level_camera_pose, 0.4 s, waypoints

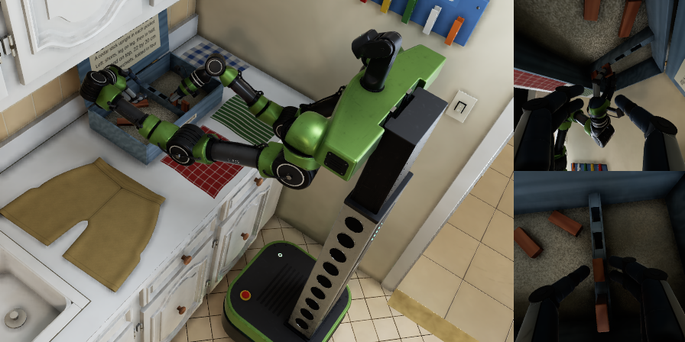R -90 1458 1529, -44 85 30, 56 0 83, 26, tips 0 -22 145, 12 21 147, -12 21 146. L -208 1337 1422, 61 69 40, -29 -28 92, 44, tips 0 31 145, 12 -30 147, -12 -30 146. Base. Camera 1539, 12 77 63, 99 -15 0
R478865632456585530556500583026t500500500i500500500m500500500 L448834606561569540471472592044t500500500i500500500m500500500 B500500500

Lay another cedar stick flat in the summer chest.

R487843628441575530565522573032t500497500i500502500m500502501 L443838606550580533475476594044
